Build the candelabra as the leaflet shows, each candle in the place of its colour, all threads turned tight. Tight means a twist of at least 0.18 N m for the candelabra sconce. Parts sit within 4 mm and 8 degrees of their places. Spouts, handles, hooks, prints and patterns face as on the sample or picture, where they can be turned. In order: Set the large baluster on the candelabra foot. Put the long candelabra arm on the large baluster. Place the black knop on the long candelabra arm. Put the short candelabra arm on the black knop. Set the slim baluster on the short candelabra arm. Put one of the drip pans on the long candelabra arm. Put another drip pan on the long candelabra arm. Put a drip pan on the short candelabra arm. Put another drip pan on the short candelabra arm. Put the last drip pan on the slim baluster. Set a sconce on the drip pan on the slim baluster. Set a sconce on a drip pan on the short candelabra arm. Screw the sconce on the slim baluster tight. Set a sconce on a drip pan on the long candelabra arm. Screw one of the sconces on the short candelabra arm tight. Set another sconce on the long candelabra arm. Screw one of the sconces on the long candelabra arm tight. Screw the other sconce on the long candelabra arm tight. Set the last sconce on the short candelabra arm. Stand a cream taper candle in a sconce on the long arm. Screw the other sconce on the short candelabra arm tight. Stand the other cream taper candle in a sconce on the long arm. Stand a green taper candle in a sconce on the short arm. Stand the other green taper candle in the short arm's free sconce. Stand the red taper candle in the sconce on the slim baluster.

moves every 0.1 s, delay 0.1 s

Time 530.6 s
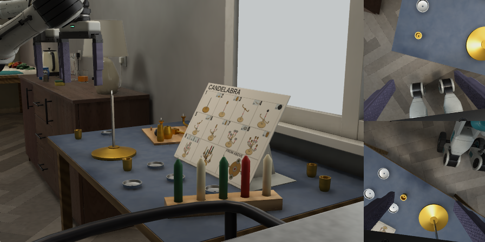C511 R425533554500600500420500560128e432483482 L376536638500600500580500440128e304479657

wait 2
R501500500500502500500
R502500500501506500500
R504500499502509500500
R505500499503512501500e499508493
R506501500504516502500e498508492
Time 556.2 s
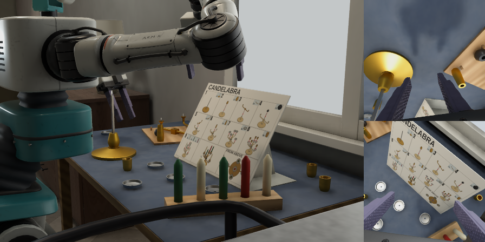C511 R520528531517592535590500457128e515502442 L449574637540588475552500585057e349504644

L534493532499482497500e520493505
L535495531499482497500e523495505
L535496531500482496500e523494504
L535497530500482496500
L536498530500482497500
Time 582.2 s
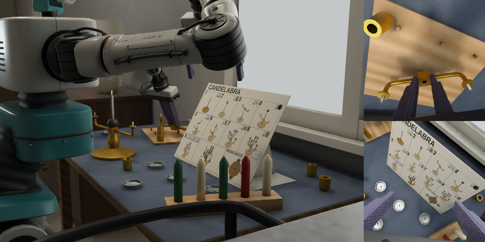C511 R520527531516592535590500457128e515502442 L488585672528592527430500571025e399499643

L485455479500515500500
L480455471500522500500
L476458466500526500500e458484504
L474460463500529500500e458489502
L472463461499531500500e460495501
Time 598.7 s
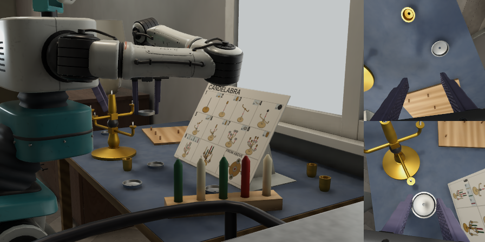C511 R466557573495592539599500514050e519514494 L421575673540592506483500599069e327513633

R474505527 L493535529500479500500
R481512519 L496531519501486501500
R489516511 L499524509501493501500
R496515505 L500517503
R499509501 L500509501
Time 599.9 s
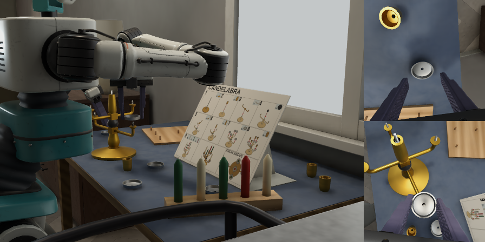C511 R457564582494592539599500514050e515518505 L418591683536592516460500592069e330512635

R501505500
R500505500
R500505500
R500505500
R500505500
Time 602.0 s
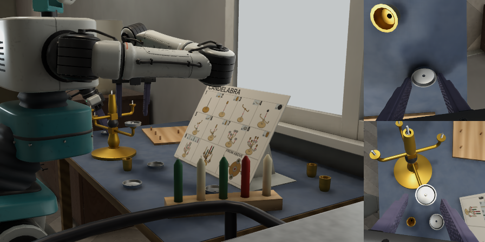C511 R459560571487590541595500531069e519518493 L419599682537592516460500592052e333512637

R502512452504470502500 L499502500500500500490
R502516452503467503500 L499502500500500500490
R501519453503466504500 L499502500500500500490
R501522454503466504500
R502525455503466504500
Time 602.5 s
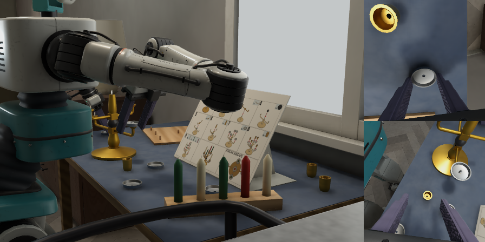C511 R460569545459586531560500580069e518528458 L419599682537591516461500592052e332512637

R502529457502468504500e489508468
R502532459501471504500e491506477
R502532467501476503500
R502529476500483502500
R501523487500491500500
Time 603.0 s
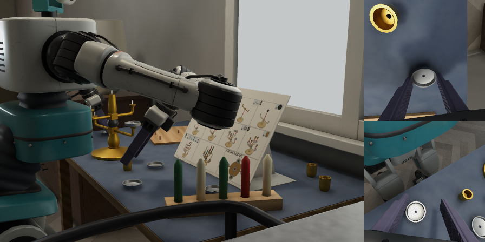C511 R461586525442581509515500599069e514532445 L419599682537591516461500592052e332512637

R501517495
R501509499
hold
R500500501
hold
R500501500 L499500500
R500507499 L499492499
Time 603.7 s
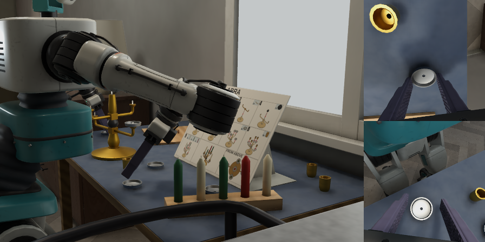C511 R461590524443582508513500599069e513534445 L419599682537591516461500592052e332512637

R500514498 L500481496499501501500
R501517498 L501469488500507500500
R501516499500499501460 L501463478500513500500
R500511500500500500460 L501465472500517500500
R500506501500500500460 L501469471500519500500
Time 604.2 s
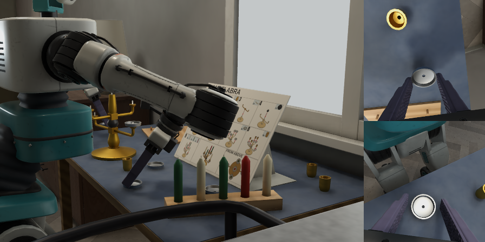C511 R461598523442581507512500599068e512537444 L419585675539592511473499596052e327513633

R500503500500500500460 L500473470499519500500
R500502500500500500490 L500476470499518500500
R500502500500500499490 L500479470499518500500e498504497
R500502500500500499490 L500480470500519500500e499504498
L500481470500519500500e501502500
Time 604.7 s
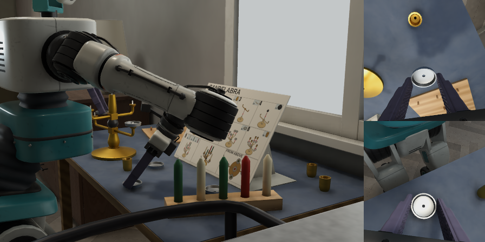C511 R461598523442581507512500599052e512537444 L419571659540592497509500600052e324515630

L500482468499519500500
L500483467499519501500
L500483465500518500500
L499484462500518500500
L499487461499517500500
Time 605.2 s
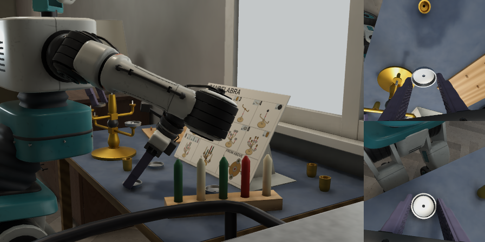C511 R461598523442581507512500599052e512536444 L419561640536592483543499590052e324514631

L499495465499514500500
L499504472499510500500
L500510483499505500500
L500513492
L500509498
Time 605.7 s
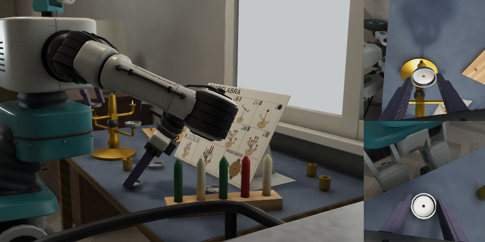C511 R461598523442581507512500599052e512536444 L419562625532592476560500580052e324514631

hold
hold
hold
L500501500
L500503500
L500504500
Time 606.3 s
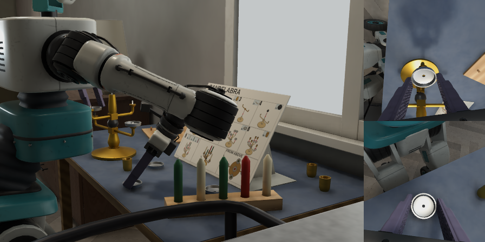C511 R461598523442581507512500599052e512536444 L419564625532592476560500580052e324514630

L500505500
L500505500
L500504500
L500504500
L500505500
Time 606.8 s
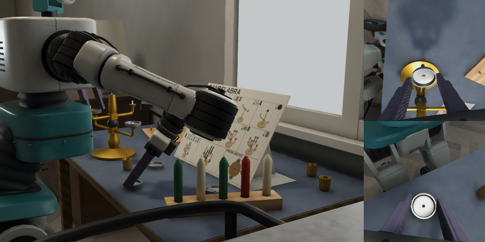C511 R461598523442581507512500599052e512536444 L419566625532591476560500580052e323514630

L501505500
L500504500
L500503500501500500517
hold
hold
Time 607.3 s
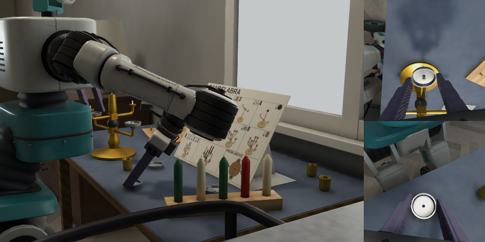C511 R461598523442581507512500599052e512536445 L419568625532592477560499580052e323514630

hold
hold
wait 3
R500493500 L500493500
R499482502 L500484500
R494469509500502500500 L500473500
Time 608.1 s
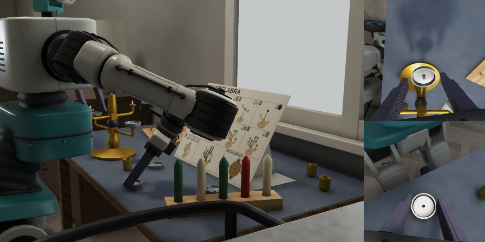C511 R461596523442581507512500599052e512535445 L419566625532592477560499580069e323514630

R490462517499504501500 L500466500
R486460524499506501500 L500461501
R482461529500507500500 L500459500
R480464532501508500500e511491535 L501463499
R480466535501509501500 L500470500
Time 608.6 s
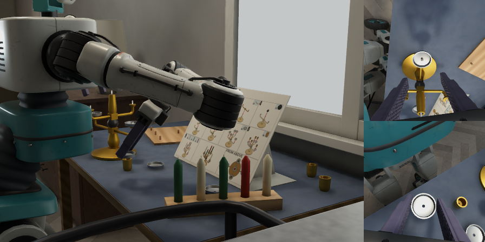C511 R454576535444582512522500598052e518532460 L419546625532592477560499580069e328511634

R479468536500509501500 L500479500
R478469537500510501500 L500486500
R478471538501510500500 L500493500
R478472538501510500500
R477474539501510501500
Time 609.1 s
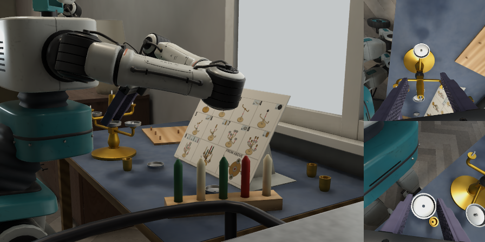C511 R442559556447582522539500592052e520525486 L419537625532592477560499580069e330509635

R477476540501510501500
R476478541500510500500
R475480541500509500500
R476486540501507500500
R478492538501506501500
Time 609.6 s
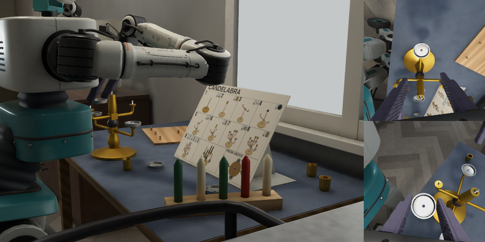C511 R428546578452582531555501584052e512514511 L419537625532592477560499580069e330509635

R482501531501505501500
R487509522501503500500
R494513512
R498514505
R500509501
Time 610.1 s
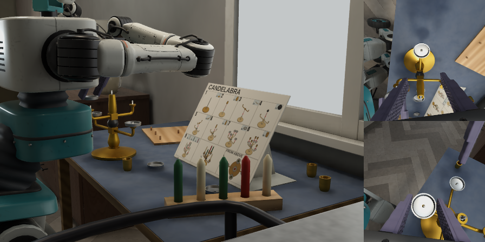C511 R421549591453581534559500580052e506515520 L419537625532592477560499580069e330509635

R500503500500501500500
hold
hold
hold
R500501500
R499503501
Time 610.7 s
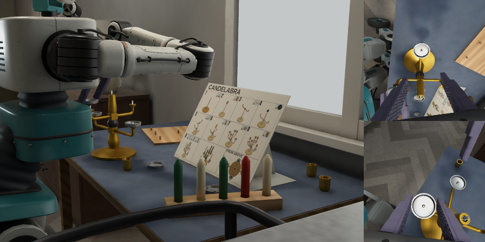C511 R421551591454581535560500580052e506515520 L419537625532592477560499580069e330509635

R499505501
R500505501
R500504500
R500504500
R500505500
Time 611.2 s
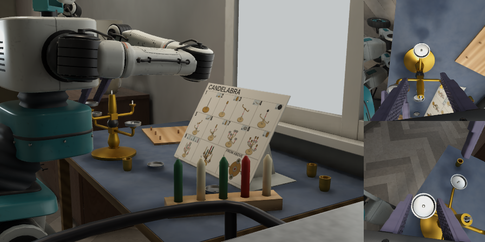C511 R420554591454581535560500580052e506516520 L419537625532592477560499580069e330509635

R500505500
R500504500
R501504500
R501503499
R501501499500500500517
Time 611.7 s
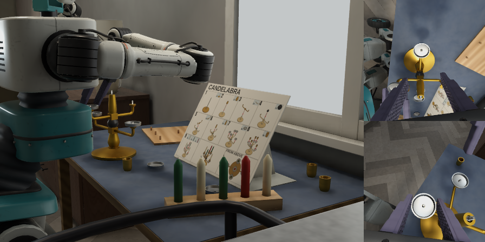C511 R420556591453581535560500580052e506518519 L419537625532592477560499580069e330509635

hold
hold
hold
hold
hold
R500491499
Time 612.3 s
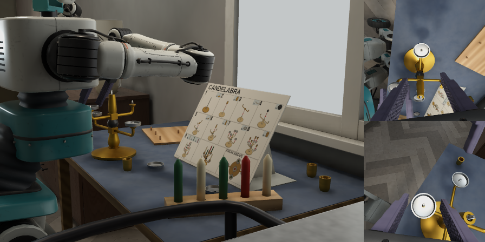C511 R421556591453581535560500580069e507518519 L419537625532592477560499580069e330509635

R501482498
R507479494e505487494
R515481488e511488486 L501500499e502500501
R527487479500502499500 L507502493e506500504
R536494471499504499500 L514502486500500501500e511495507
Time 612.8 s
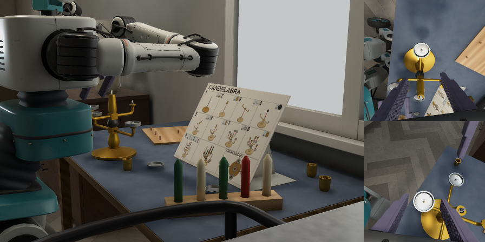C511 R428547585455582535561500579069e511512513 L420538624532592476560500580069e331509636

R540499467499505499500 L523503476501499502500e519485510
R541505466498505498500 L530506469502498503500e529479514
R542508467497506498500 L534508466502497504500e538474515
R542510467497506498500 L535510465503496504500e545470513
R542512467498507498500 L535511464503496504500
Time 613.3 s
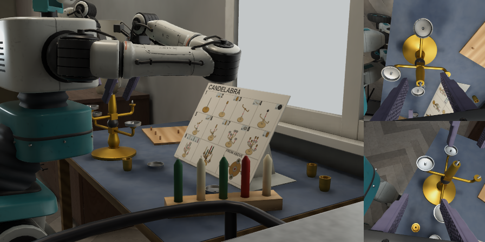C511 R451549567461584538570500572069e521515485 L436541607527595481556500583069e349496643

R541513467498507498500 L534513464503496505500
R541514467497507498500 L534516465503496505500
R541515468497507498500 L534518466503495505500
R540516468497507498500 L533520466503495505500e566478487
R540517468497507498500 L532522467504495506500
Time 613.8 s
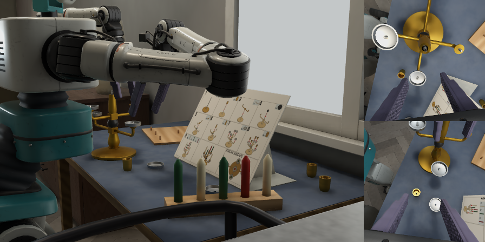C511 R473557549469587539579500561069e519518455 L455550588517598490549500587069e385481642

R540518468497508498500 L531526468504495506500
R540519468497508498500 L530529470503496505500
R540520469497507498500 L527533472502496505500
R539521469497506498500 L525537474502496505500
R539522469497507498500 L522542478502496505500
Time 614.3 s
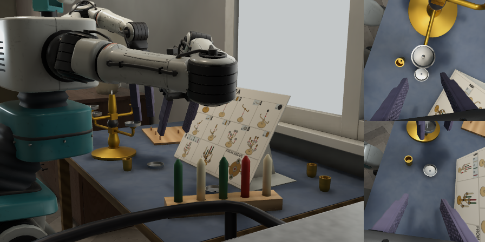C511 R496568531477589538587501550069e509518431 L471568572506600497542500591069e418482628

R538524470497507498500 L517544483502496504500e536519476
R536526471498506498500 L512543489501497503500
R534529472498505499500 L507539493501498502500
R529530476498504499500 L503530497
R523529482 L501520499
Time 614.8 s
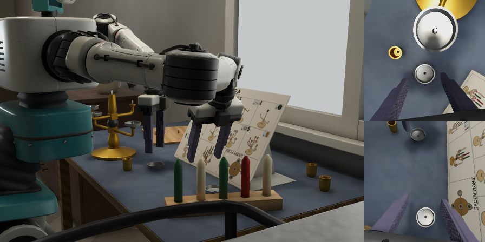C511 R515583516483591537591500541069e501516420 L476589566499600500537500593069e432493619

R513524489499501499500 L501510500
R506518495
R501510499 L500500500
hold
hold
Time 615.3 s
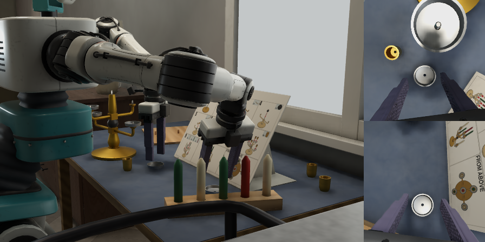C511 R518591513484592537592500540069e500517420 L476592566500600500537500593069e432495619

hold
R500507500 L500507501
R500514500 L500515501
R500517500 L500518500
R500516500500500500460 L500515500500500500460
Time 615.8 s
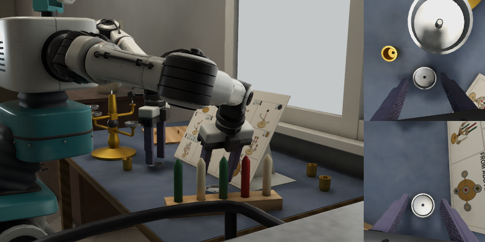C511 R518596513484592536592500540069e501518421 L476597566500600500537500593069e433498619

R500511500500500500460 L500511500500500500460
R500506500500500500460 L500506500500500499460
R500503500 L500502500500500499460
R500501500500501500460 L500501500500500500490
R500500500500501500490 L500501500500500501490
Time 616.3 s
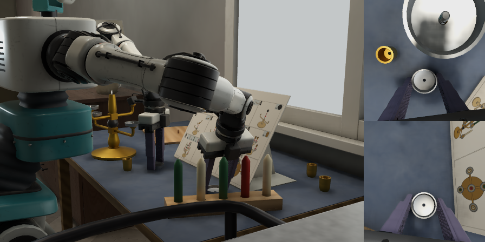C511 R518599513484592536592500539052e501519421 L477600566500600500537500593052e434499618

R500500500500500500490 L500501500500500500490
R500500500500499500490
hold
R500500500
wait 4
L501495501
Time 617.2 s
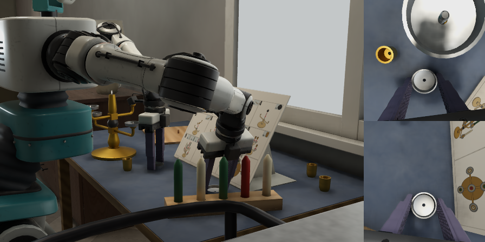C511 R518599513484592536592500540052e501519421 L477600566500600500537500593052e434499618

L503488503
L509480508
L514474514500499500500
L513468523500497501500
L509462530500496500500
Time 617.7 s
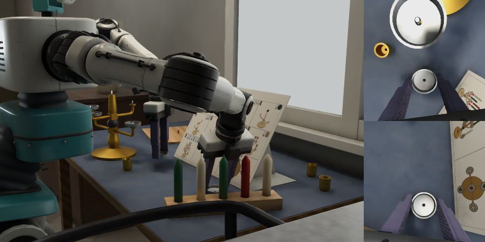C511 R518599513484592536592500540052e501519421 L481588573500600500535500594052e430494621

L502461533500495500500e479478514
L497462534500495500500
L493463535501495500500
L489464536501494501500
L485465536500494501500
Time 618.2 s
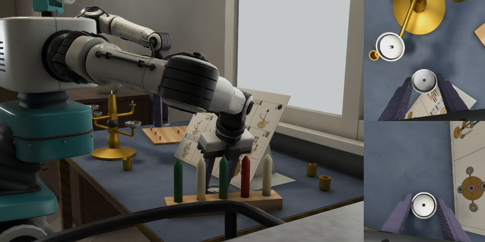C511 R518599513484592536592500540052e501519421 L479567592501600500525500597052e416484630

L482467536500494501500
L479469536500494500500
L476471535500495500500
L472476533501496501500
L470483529501496501500
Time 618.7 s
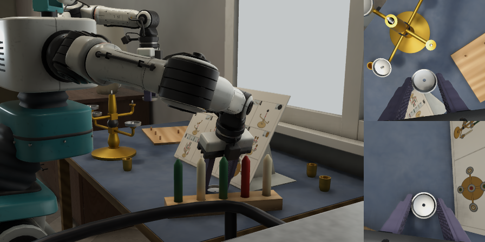C511 R518599513484592536592500540052e501519421 L466550611501600500516500599052e396480638

L472494520500497501500e469499508
L474503512500498501500
L481509504
L489511500
L495507499
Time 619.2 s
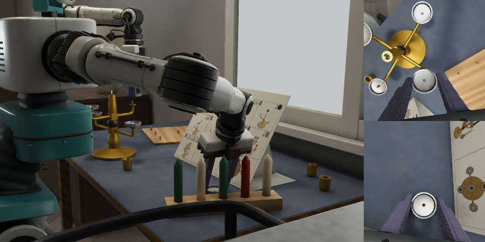C511 R518599513484592536592500540052e501519421 L454552617500600500512500599052e384481642

hold
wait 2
L500501500
L498502500
L498504500
L499505500
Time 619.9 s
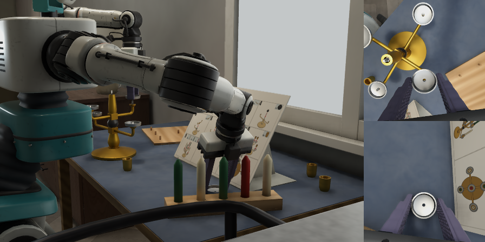C511 R518599513484592536592500540052e501519421 L454553617500600500512500599052e383482642

L499505500
L500505500
L500505500
L500505500
L500505500
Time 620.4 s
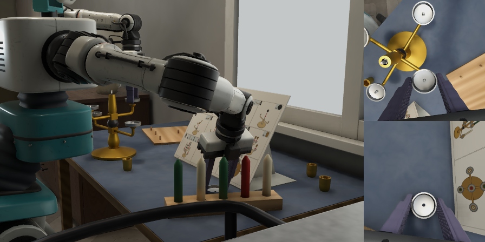C511 R518599513484592536592500540052e501519421 L453556617500600500512500599052e383483643

L500505500
L500503500
hold
L501501499500500500516
hold
